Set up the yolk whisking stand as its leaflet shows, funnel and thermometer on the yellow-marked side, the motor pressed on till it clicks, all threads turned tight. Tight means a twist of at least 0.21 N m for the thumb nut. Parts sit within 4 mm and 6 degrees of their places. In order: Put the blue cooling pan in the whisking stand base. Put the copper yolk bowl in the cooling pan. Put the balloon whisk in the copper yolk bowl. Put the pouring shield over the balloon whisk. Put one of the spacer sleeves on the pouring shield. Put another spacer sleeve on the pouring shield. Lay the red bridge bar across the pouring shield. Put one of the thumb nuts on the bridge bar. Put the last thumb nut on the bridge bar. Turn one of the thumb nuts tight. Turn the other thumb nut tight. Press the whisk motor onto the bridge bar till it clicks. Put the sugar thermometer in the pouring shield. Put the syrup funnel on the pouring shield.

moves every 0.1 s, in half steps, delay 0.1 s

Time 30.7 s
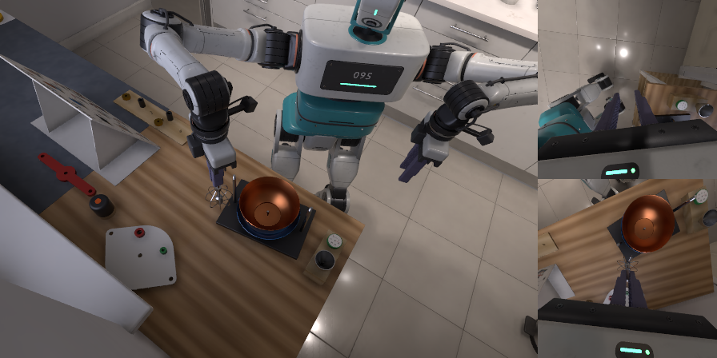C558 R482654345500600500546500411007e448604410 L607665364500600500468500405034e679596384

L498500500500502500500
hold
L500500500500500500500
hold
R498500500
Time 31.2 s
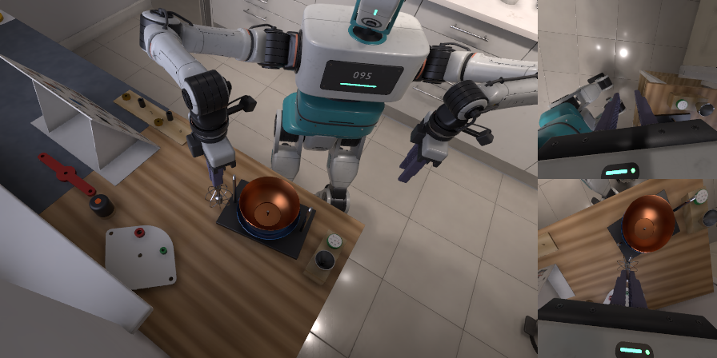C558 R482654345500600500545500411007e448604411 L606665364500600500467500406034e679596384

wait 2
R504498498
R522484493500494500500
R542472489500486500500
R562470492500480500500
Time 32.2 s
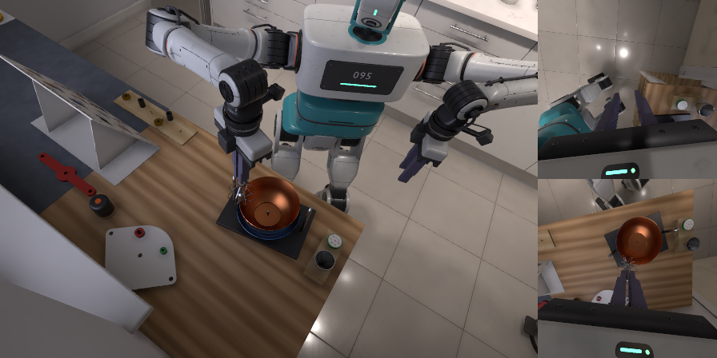C558 R499646345499600500561500421007e455598403 L606665364500600500467500406034e679596384

R573504518500478498500
R550526510500480498500
R530548503502482500500
R514562500502488498500
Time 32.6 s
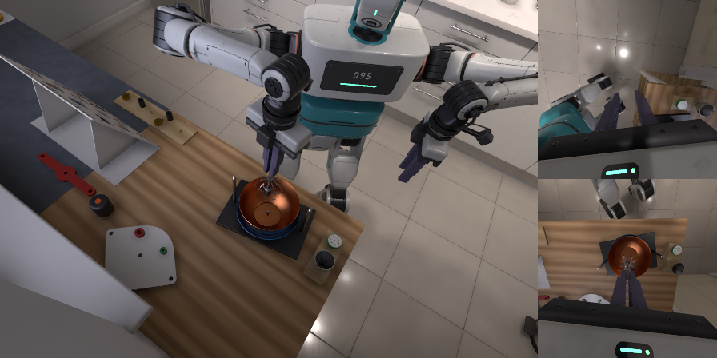C558 R515649349500600500575500434007e460596398 L607665364500600500467500406034e679596384

R504566500
R500564502e490520498
R500556500
R500540500
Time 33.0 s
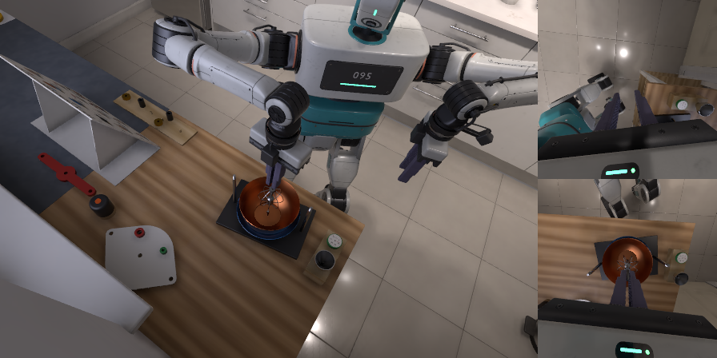C558 R516662349500600500578500437007e459600397 L606665364500600500467500406034e679596384

R498524500
R498510500
R500504500
hold
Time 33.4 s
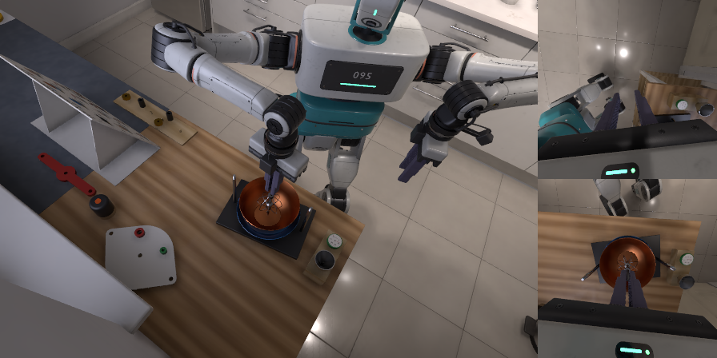C558 R516668349500600500578500437007e458602397 L606665364500600500467500406034e679596384

hold
R500498500
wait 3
R500514500
R498526500498500502500
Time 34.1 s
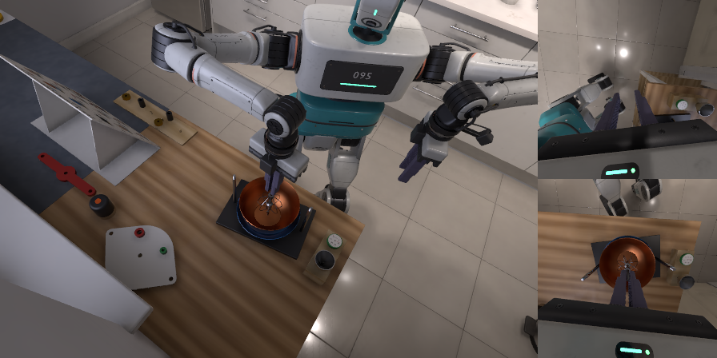C558 R516668349500600500578500437007e458603396 L606665364500600500467500406034e679596384

R498528500
R500522498
R500516500
R500512500
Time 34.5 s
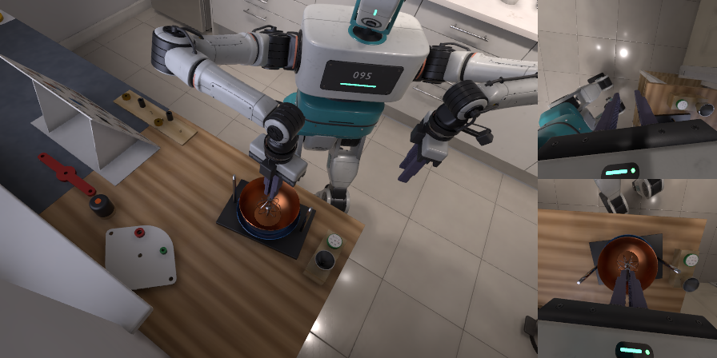C558 R516674349499600500578500437007e457605396 L606665364500600500467500406034e679596384

hold
hold
hold
R500510500
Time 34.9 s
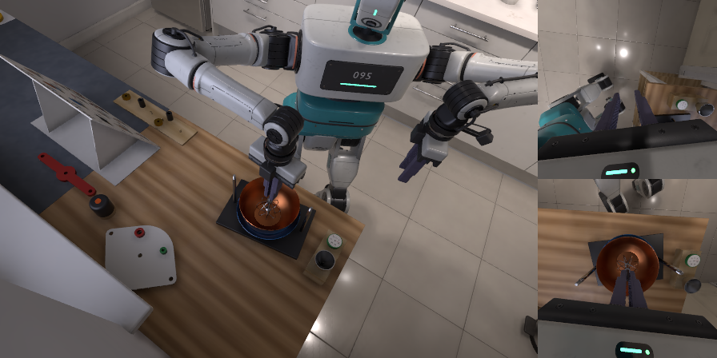C558 R516675349500600499578500437007e457605396 L606665364500600500467500406034e679596384

R500518500
R500518500
R500512500
R500506500
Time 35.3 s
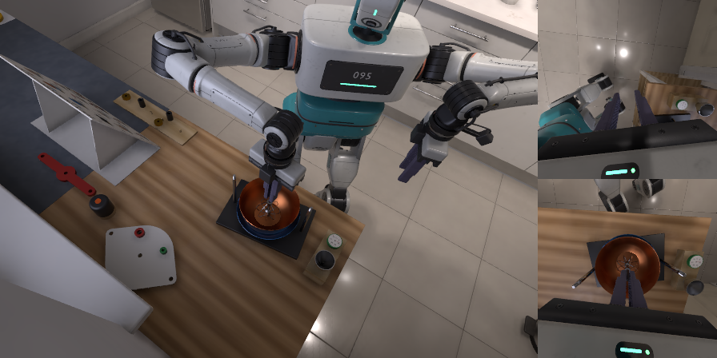C558 R516678349499600500578500437007e457606395 L606665364500600500467500406034e679596384

hold
hold
R500500500500500500528
hold
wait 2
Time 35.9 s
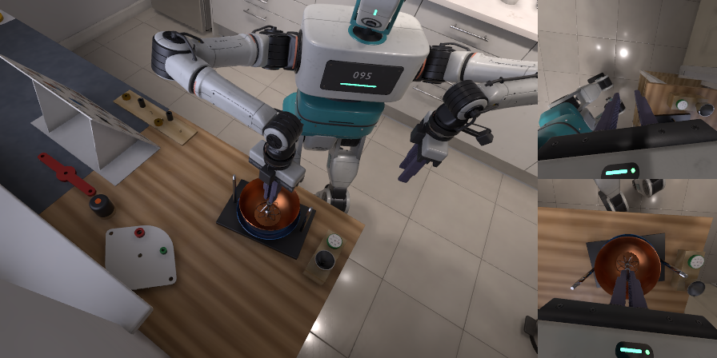C558 R516679349499600499578500437007e457607395 L606665364500600500467500406034e679596384

hold
hold
hold
hold
R500470500500500500517e502484506
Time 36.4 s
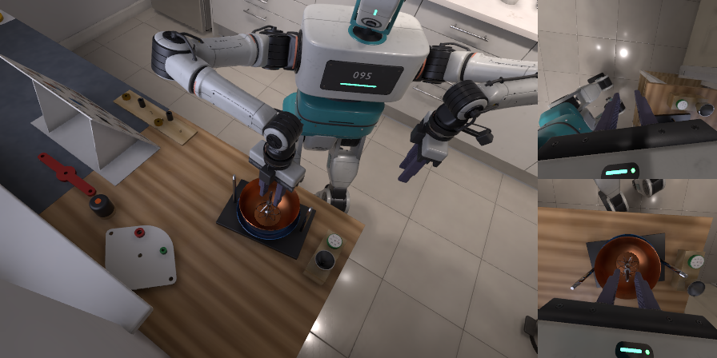C558 R516679349499600499578500437035e457607395 L606665364500600500467500406034e679596384

R496440498e502474510
R480430493500508500500e497478516
R455440485500516500500e491486520
R429460474502522500500e483498527
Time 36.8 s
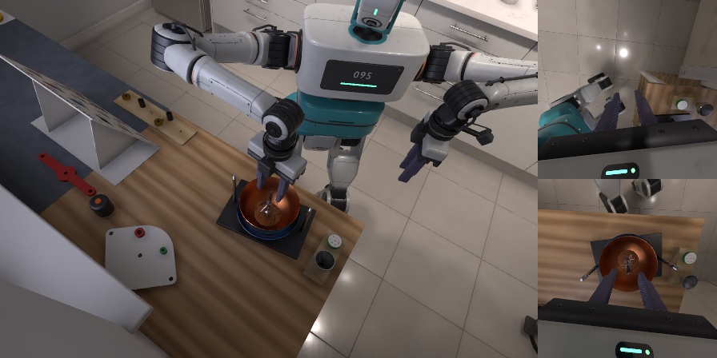C558 R514669348500600499576500435052e457603397 L607665364500600500467500406034e679596384

R409480469502526500500e479510525
R399496467500530500500e477516525
R397508467500532500500e479518521
R397522469500532502500e481520519
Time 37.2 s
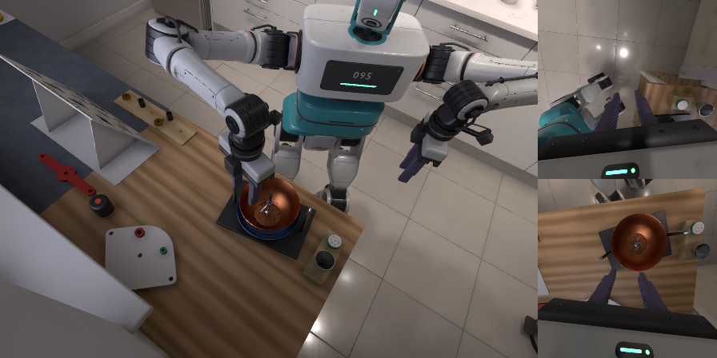C558 R496663342500600500562500422052e452604403 L606665364500600500467500406034e679596384

R399532473498532502500e483522517
R403544479498534502500e483524517
R405552483500534502500
R407558485500534502500
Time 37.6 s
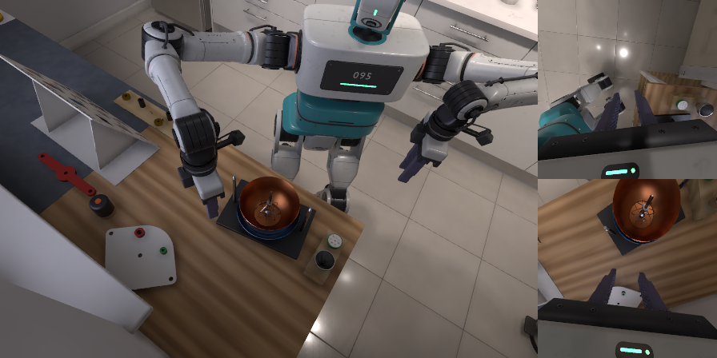C558 R474669336500600500541500409052e448609406 L606665364500600500467500406034e679596384

R410560487498536502500
R408556491498536502500
R406550491498536500500
R402542493498536500500
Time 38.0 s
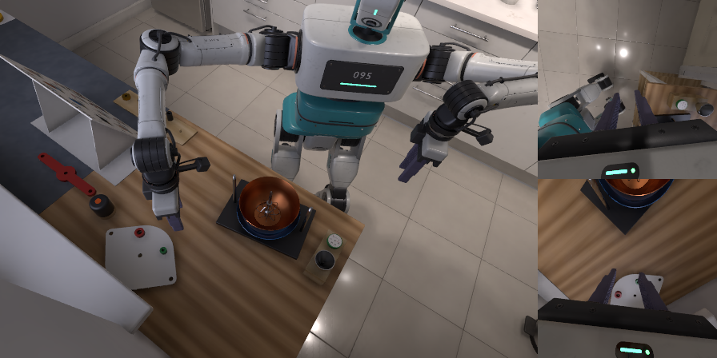C558 R454682333500600500515500401052e446615408 L606665364500600500467500406034e679596384

R402534495498534502500
R414526497500530502500e506508488
R430520496500524502500e509504482
R452512496498516502500
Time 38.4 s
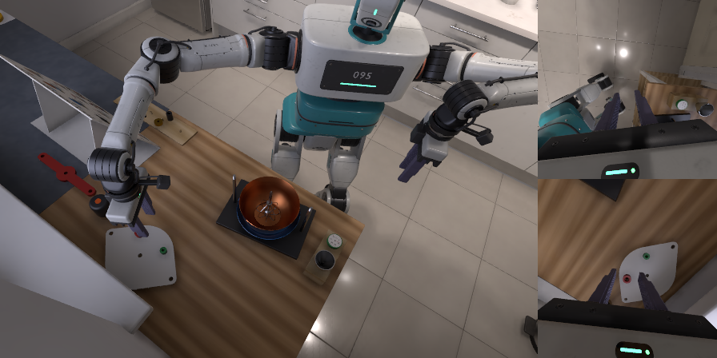C558 R434690332500600500490500401052e446619406 L606665364500600500467500406034e679596384

R472506497498510502500
R488502498
hold
hold
